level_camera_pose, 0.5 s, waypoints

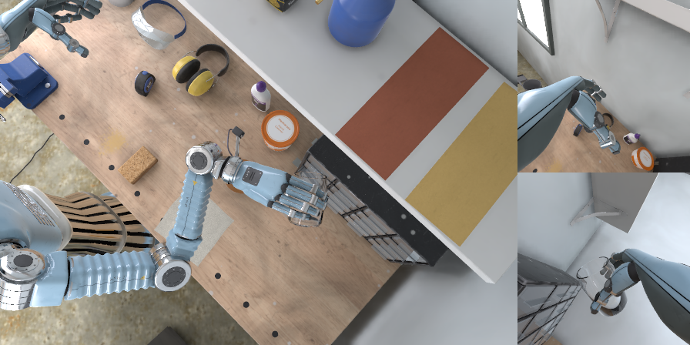R 112 893 113, 67 70 -26, 62 -71 -32, 79, tips 16 42 129, 25 137 128, 6 138 128, -11 136 123, -27 134 106. L -335 726 429, 81 56 -18, 3 -35 -94, 108, tips 16 -23 126, 25 -155 127, 7 -155 127, -11 -156 122, -28 -156 103. Camera 1244, 1 98 18, 100 -1 0
R528723278567570474562429468079t500500500i500500500m500500500r500500500l500500500 L416682357581556482503465406108t500500500i500500500m500500500r500500500l500500500

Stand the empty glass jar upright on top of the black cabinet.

R540712289571568517560454434064t500523500i499476500m500485500r500495500 L416681357
